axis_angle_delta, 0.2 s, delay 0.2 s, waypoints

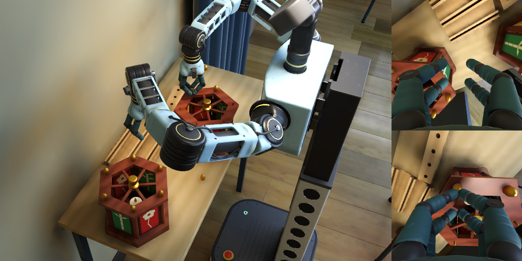R 400 -37 212, 0 0 -100, -83 -55 0, 0, tips 19 -5 131, 19 9 131, -19 8 131, -19 -8 131. L 444 240 245, 0 0 -100, -48 -88 0, 28, tips 18 22 131, 19 -22 131, -19 -22 131, -19 22 131. Base. Camera -65 1085 1285, 25 -64 -73, -92 -39 2

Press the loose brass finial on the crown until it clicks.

right position: 0.0 0.0 -1.4; rotation: -0.80 0.03 -0.59 0.3; thumb: 0.0 0.5 -0.2; index: 0.0 -0.8 -0.3; middle: 0.0 -0.7 -0.3; ring: 0.0 0.7 -0.3
left position: 0.0 0.0 0.0; rotation: 0.71 0.69 0.15 0.3; gripper: 2.7; thumb: 0.0 0.0 0.0; index: 0.0 0.0 0.0; middle: 0.0 0.0 0.0; ring: 0.0 0.0 0.0
base: 0.0 0.0 0.0
